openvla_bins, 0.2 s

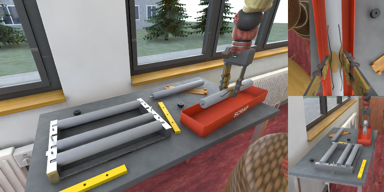R 370 -24 664, 3 89 46, -54 -38 75, 36. Camera 1254, -3 -89 -46

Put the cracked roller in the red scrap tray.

127 132 130 128 128 128 53
